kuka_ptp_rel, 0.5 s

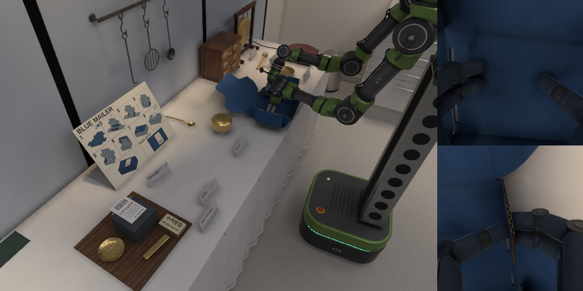R joints -5 18 78 34 -83 90, 626 -128 54, 22 -9 -97, 0 -100 10, 0, tips 0 -7 128, 12 7 129, -12 7 131. L joints -17 12 80 35 -72 99, 559 22 13, 19 3 -98, 2 -100 -2, 60, tips 0 39 137, 12 -37 139, -12 -38 138. Torso joints 618. Base. Camera 264 1371 1006, 30 -68 -67, -91 -41 1

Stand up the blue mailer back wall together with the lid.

R: PTP_REL {A1 -0.94, A2 -9.07, A3 9.48, A4 -0.58, A5 6.62, A6 -3.24}
R: SET_middle({middle_x 0.0, middle_y -1.0, middle_z -1.2})
L: PTP_REL {A1 0.03, A2 0.16, A3 -0.27, A4 0.03, A5 0.02, A6 -0.06}
L: GRIP(57.5)
